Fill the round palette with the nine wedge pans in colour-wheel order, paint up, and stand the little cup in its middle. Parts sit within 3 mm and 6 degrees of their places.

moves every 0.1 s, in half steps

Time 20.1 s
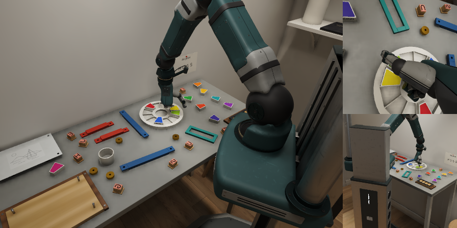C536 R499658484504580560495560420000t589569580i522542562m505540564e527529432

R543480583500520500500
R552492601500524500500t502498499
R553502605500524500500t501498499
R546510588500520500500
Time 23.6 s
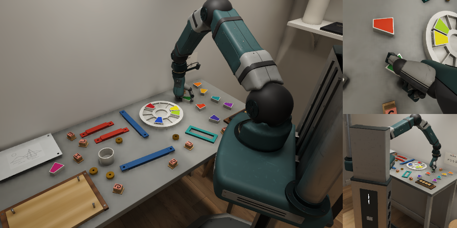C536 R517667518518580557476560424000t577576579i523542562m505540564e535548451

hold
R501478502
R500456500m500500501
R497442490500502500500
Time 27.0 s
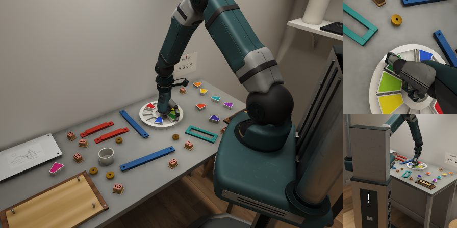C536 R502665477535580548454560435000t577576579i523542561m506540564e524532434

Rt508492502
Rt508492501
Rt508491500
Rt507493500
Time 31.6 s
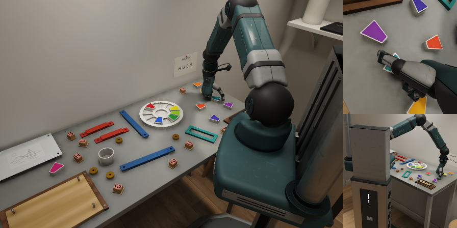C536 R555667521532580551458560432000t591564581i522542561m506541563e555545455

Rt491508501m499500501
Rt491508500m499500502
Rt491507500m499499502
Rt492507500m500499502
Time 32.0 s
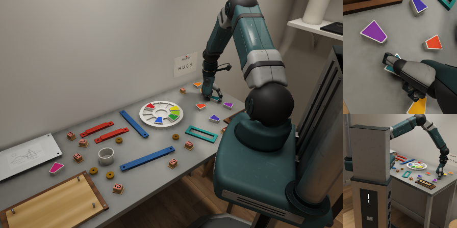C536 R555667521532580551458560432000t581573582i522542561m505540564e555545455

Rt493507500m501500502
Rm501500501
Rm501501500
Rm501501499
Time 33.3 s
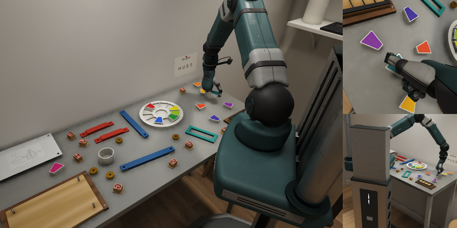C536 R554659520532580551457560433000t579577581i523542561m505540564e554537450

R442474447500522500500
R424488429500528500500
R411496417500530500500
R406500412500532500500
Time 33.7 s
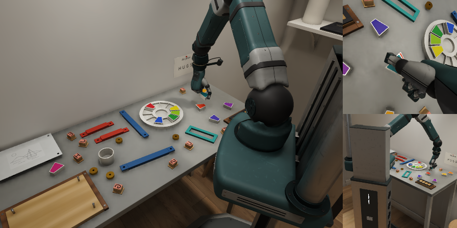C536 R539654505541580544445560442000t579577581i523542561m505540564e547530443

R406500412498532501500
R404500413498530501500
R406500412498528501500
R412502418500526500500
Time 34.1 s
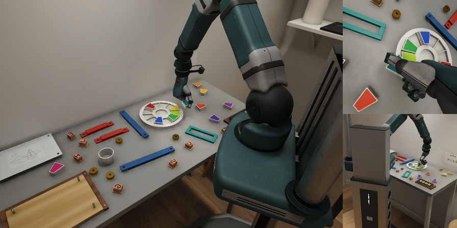C536 R520654487550580534434560455000t579577581i523542561m505540564e536526435

R419508427500524500500
R434516443500520500500
R451522457500514500500
R468524472500508500500
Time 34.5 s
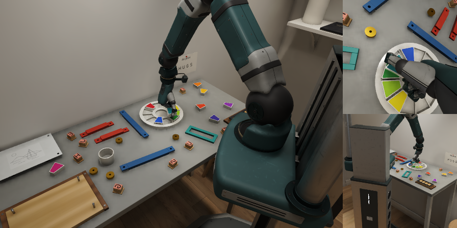C536 R506656474554580527428560466000t579577581i523542561m505540564e528526430

R482520483500506500500
R491510492
R497504497
hold
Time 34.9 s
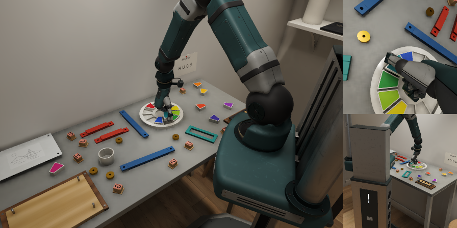C536 R503659471555580525427560467000t579577581i523542561m505540564e526528430

hold
R500508500
R500516500497500499500
R500518500
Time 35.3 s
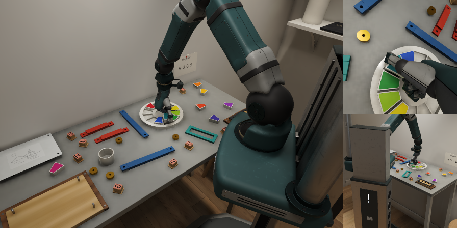C536 R503661471555580525427560467000t579577581i523542561m505540564e525529431

R500516500
R500514500
R500512500
R500510500
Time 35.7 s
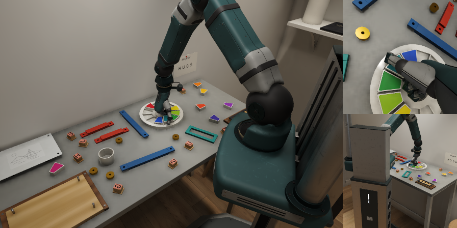C536 R503664471555580524427560467000t579577581i523542561m505540564e524531433

R500508500
hold
hold
hold
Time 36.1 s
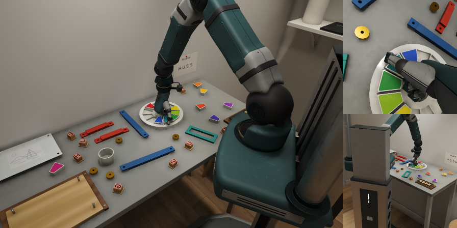C536 R503664471555580524428560467000t579577580i523542561m505540564e524532433

Rt507492503
Rt507491503
Rt508491502
Rt504496500
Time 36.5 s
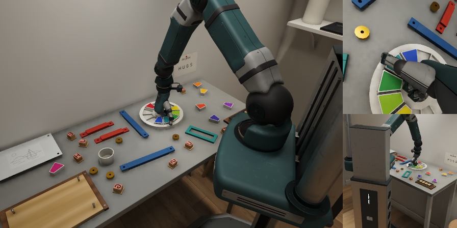C536 R503665471555580524427560467000t587568583i522542561m505540564e524532433

Rt504496499
Rt504496499
Rt505495499
Rt505495499
Rt505494499
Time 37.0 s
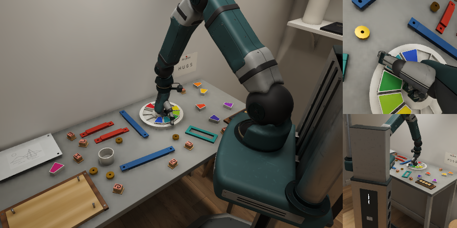C536 R503665471555580524427560467000t592563582i522542561m505540564e524532433

Rt505494499
Rt504495499
Rt503496499
hold
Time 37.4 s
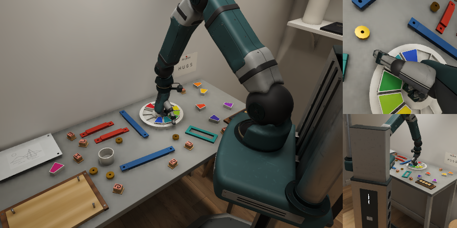C536 R503665471555580524427560467000t598556581i522542561m505540564e524532433

R500498500t502498500
R500482500
R503466501
R510454505500498500500
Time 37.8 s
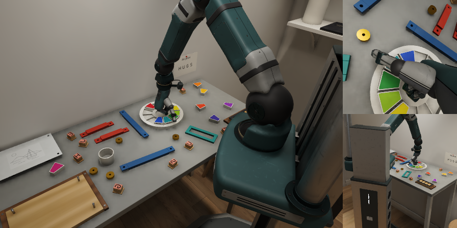C536 R504660472555580525427560467000t599554581i522542561m505540564e525530432

R524454511500494500500t499502500
R549464524500488500500
R574478536500482500500
R596490548500476500500
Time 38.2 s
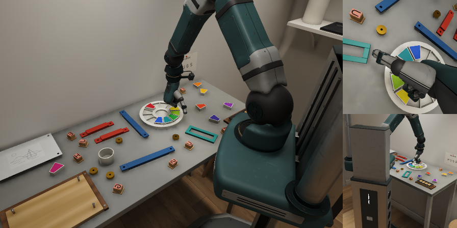C536 R515654477552580530431560460000t598556581i522542561m505540564e532524430

R610498556500472500500t499501500
R616500558500470500500
R618500558500470500500
R618500558500470500500t499501500
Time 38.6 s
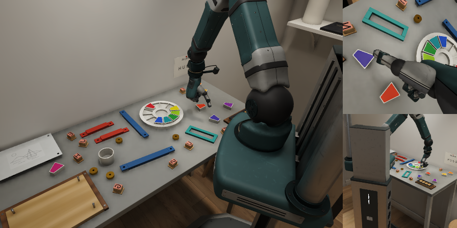C536 R539654490545580540441560446000t598557581i522542561m505540564e545524436

R616502558500470500500t499502500
R607504555500472500500
R595506550500476500500
R578508541500480500500
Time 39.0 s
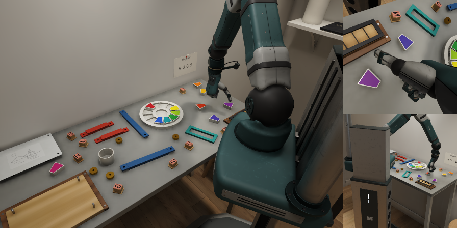C536 R560654501536580548452560436000t597559581i522542561m505540564e556526441

R559512530500484500500
R538514520502488499500
R521512512502492499500
R510508505
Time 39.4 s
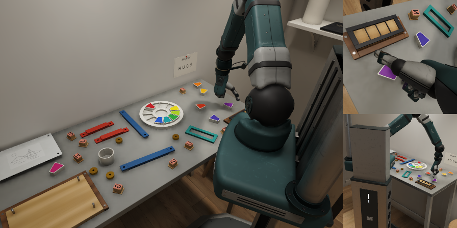C536 R567657505532580551457560432000t597559581i522542561m505540564e561529444

R503502501
hold
hold
hold
R504516507
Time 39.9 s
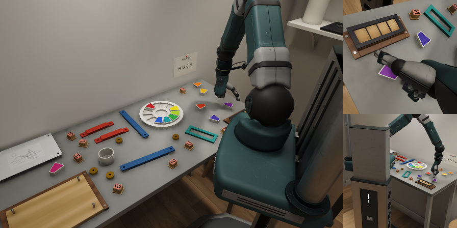C536 R567657505532580551457560433000t597559581i522542561m505540564e562529444

R509532514
R509540514
R505536509
R501528504
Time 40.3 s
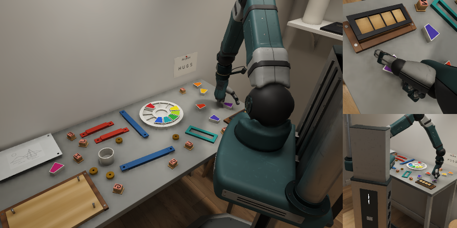C536 R569665507532580551457560432000t597559581i522542561m505540564e562534449

R500520500
R500512500
R500508500
hold
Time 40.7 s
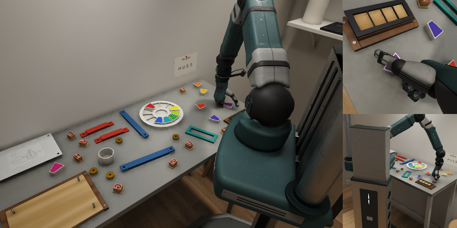C536 R569667507532580551457560433000t597559581i522542561m505540564e562536450

hold
Rm501500500
hold
Rt493508502
Rt492509502
Rt491509502
Rt491508501
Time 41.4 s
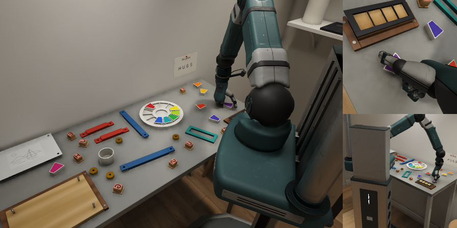C536 R569667507532580551457560433000t589567583i522542561m506540564e562537450

Rt491508500
Rt491508499
Rt491508499
Rt491508498
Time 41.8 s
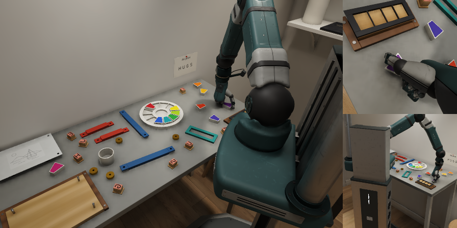C536 R569667507532580551457560433000t581575582i522542561m506540564e562537450

Rt491507498
Rt491507498
Rt490507499
Rt490506499
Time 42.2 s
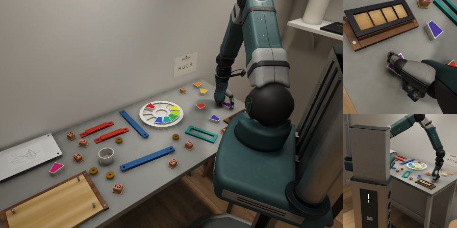C536 R569667507532580551457560432000t578579579i523542561m506540564e562537450

hold
R500498500
R500478500
R499456498500502500500
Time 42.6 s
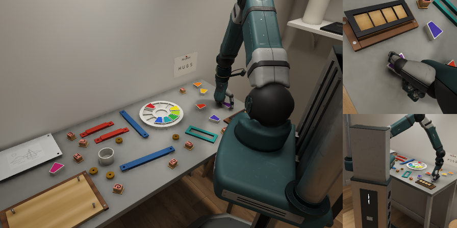C536 R569666507532580551457560432000t578580578i523542561m506540564e562536449

R494444494500508500500
R481444487500516500500
R463456476500532500500
R444472463500550500500
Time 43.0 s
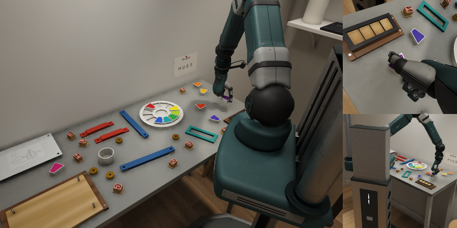C536 R565655504538580547449560438000t578580578i523542561m506540564e560528443

R426488452500566500500
R412496446500574500500
R404500442500578500500
R402502440500580500500
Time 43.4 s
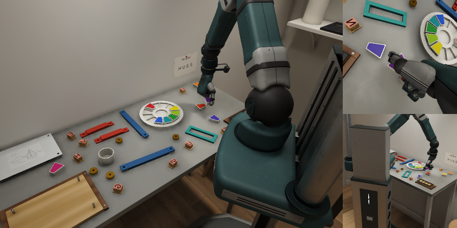C536 R549653493556580523426560471000t578580578i523542561m506540564e551525439

R399502439500580500500
R396500442500580500500
R392500443500578500500
R390500444500578500500
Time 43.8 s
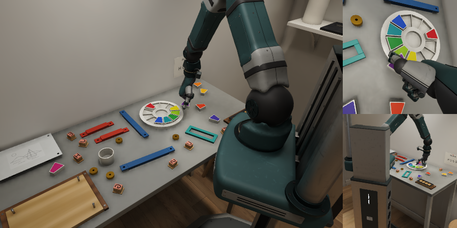C536 R527653479559580489421560515000t578580578i523542561m506540564e541524435

R389502446500580500500
R390502450500578500500
R394504455500574500500
R405506463500566500500
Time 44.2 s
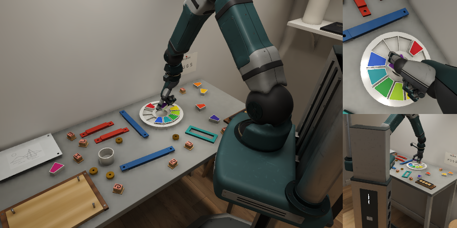C536 R505654468545580460441560553000t578580578i523542561m506540564e531525431

R423514469500554500500
R443522478500542500500
R462524487501528502500
R477518493501516502500
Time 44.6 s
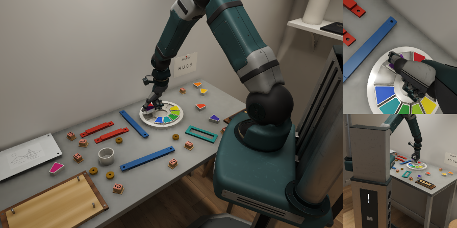C536 R491657462530580448460560569000t578580578i523542561m506540564e524528430

R489510497501508502500
hold
hold
R502500499
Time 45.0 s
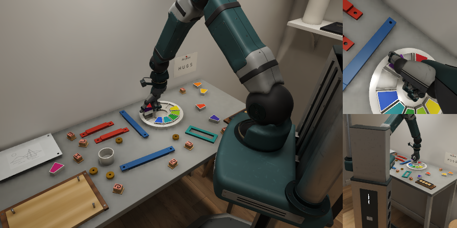C536 R490659462528580447462560571000t578580578i523542561m506540564e523529430

hold
R502508499500498500500
R501516497500496500500
R499520498500496500500
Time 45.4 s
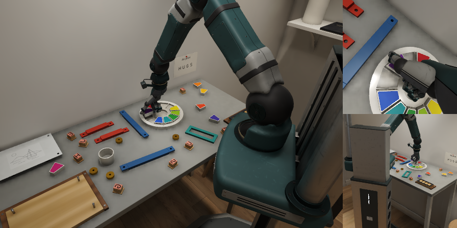C536 R490660462529580447462560570000t578580578i523542561m506540564e523530430

R500518500
R500514500
R500512500
R500510500
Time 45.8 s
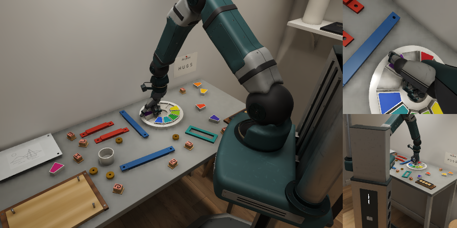C536 R490664462529580448461560570000t578580578i523542561m506540564e522532432

R500508500
hold
hold
Rt509492501
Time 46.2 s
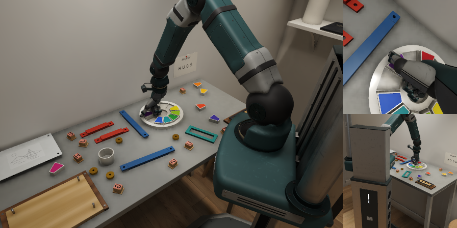C536 R490664462529580448461560570000t578580578i523542561m506540564e521533432

hold
Rt509492501
R500500500t508491500
Rt504496500
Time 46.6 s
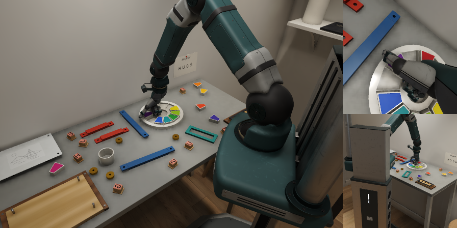C536 R490665462529580448461560570000t588571579i522542561m506540564e521533432

Rt501499500
hold
Rt498501500
hold
Rt499501500
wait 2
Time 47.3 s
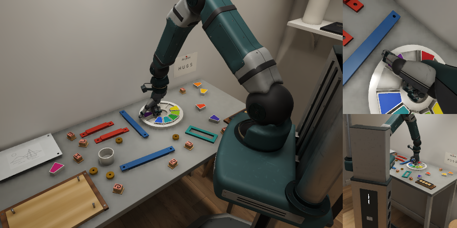C536 R490665462529580448461560570000t588570579i522542561m506540564e521533432

R500482500
R499464498500498500500
R496452493500492500500t501499500
R490454486500482500500t502497500
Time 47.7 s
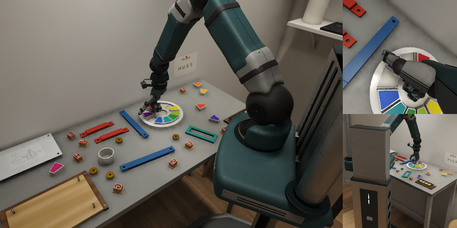C536 R490659461530580449459560569000t588570579i522542561m506540564e523529429

R480466470500464500500t503496500
R470480457499446498500t503496500
R459490443499428498500
R452496440499416498500t502498500
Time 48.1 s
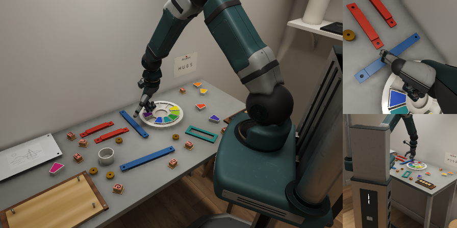C536 R484654454547580463437560550000t591566579i522542561m506540564e521526423

R449500438500412500500
R446500439500412500500
R444500442500412500500
R441500445500410500500
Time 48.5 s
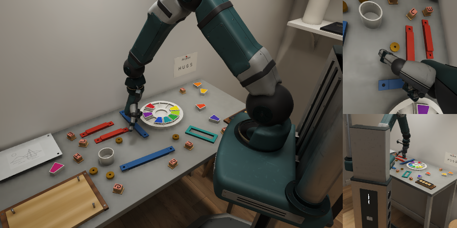C536 R475653444560580493421560510000t592565579i522542561m506540564e513527415

R437500446500412500500
R435500447500412500500
R432500448500414500500
R428500449500414500500
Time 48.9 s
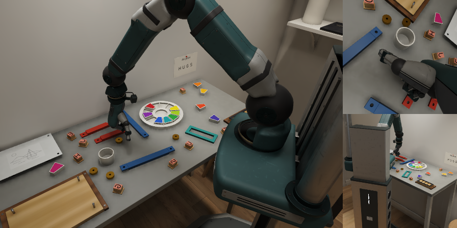C536 R460653433549580534434560455000t592565579i522542561m506540564e506529407

R425500448500414500500
R423500446500414500500
R418500444500416500500
R417500442500418500500
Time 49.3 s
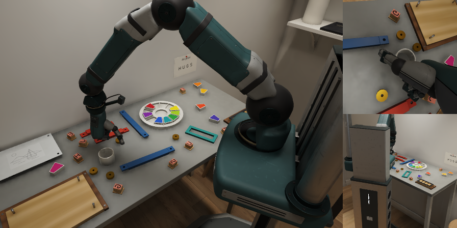C536 R442653423521580556472560425000t593565579i522542561m506540564e499534399

R415500441500418500500
R412500439501418502500
R411500435501418502500
R412500433500418500500
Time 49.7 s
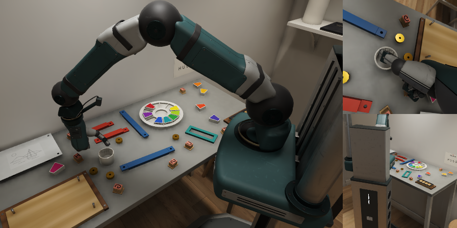C536 R423653410486580559518560422000t592565579i522542561m506540564e492541391

R411500429500420500500
R410502427500422500500
R418502431501428502500
R428504436501434502500
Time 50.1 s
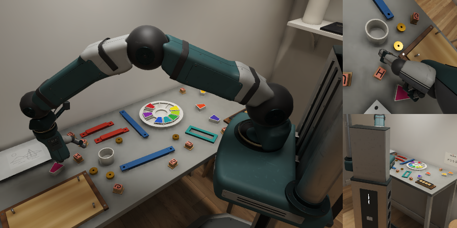C536 R404654394458580542557560444000t592565579i522542561m506540564e485553383

R442508449501448502500
R455514457500460500500
R471514473500474500500
R483512484501484502500
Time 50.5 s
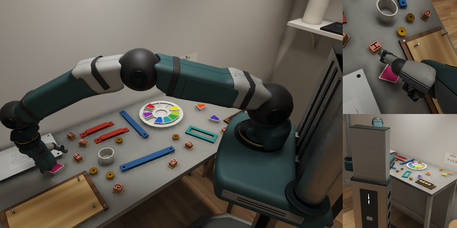C536 R394655385448580528571560462000t592565579i522542561m506540564e481564379

R492506494
hold
R500500500500500500500
hold
hold
